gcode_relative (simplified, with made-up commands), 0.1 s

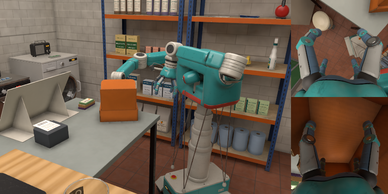R 587 -63 830, 3 12 -99, 74 67 11, 126, tips 0 -74 123, 73 0 123, 0 73 123, -74 0 122. L 435 231 1038, 19 -4 -98, 42 -90 12, 108, tips 0 61 123, 61 0 123, 0 -60 124, -61 0 123. Base. Camera 976 1266 1424, -37 -87 -34, -92 39 2

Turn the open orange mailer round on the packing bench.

T1 G91 G1 X2.0 Y-2.8 Z0.5 A0.1 B0.0 C4.1 S126.1
T2 G91 G1 X-0.6 Y1.4 Z-0.2 A1.4 B0.0 C-3.2 S108.5
